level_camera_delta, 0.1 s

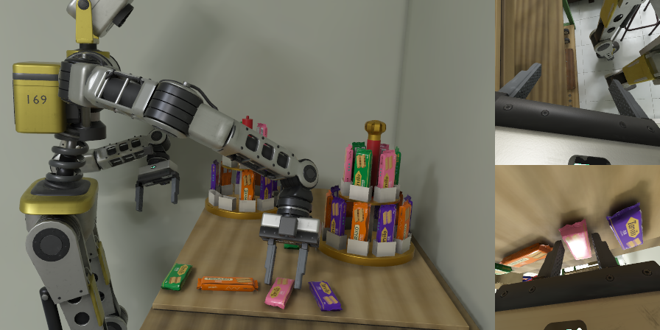R 84 411 922, -13 86 -49, 96 0 -26, 46. L -247 434 1479, 7 78 -62, -89 32 31, 110. Base. Camera 1292, 1 20 98, 100 -4 0

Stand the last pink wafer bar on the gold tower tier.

R500503500500500500500 L500500500 B500500500
